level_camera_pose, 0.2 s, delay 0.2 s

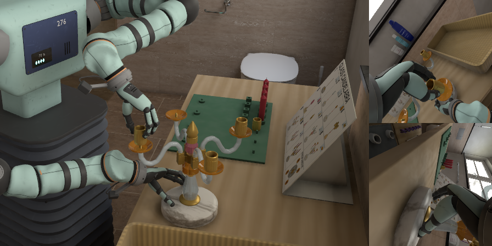R 0 782 1037, 74 59 -32, 45 -8 89, 80, tips 2 -6 103, 13 89 104, 3 85 105. L -90 560 981, 3 100 0, -93 3 37, 22, tips 10 -21 104, 19 -55 105, 5 -56 105. Base. Camera 818, 1 48 88, 100 -2 0
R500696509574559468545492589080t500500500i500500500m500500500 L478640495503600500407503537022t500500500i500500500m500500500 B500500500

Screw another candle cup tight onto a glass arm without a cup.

R500697509574559468545493589078t510499501i505497501 L478642495503600500407503537007t503480495i499508497m501510496
